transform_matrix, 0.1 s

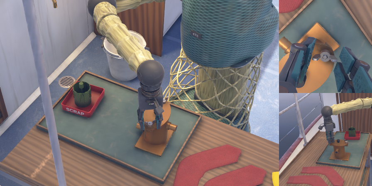R 783 221 1015, 0 1 -100, 73 -68 -1, 45. Camera 1635 905 2259, -53 -46 -71, -66 75 1
matrix: 0.684 0.730 -0.003 0.783 0.730 -0.684 0.015 0.221 0.009 -0.013 -1.000 1.015; gripper: 0.045

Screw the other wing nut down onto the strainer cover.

matrix: 0.521 0.853 -0.001 0.783 0.853 -0.521 0.007 0.221 0.006 -0.004 -1.000 1.015
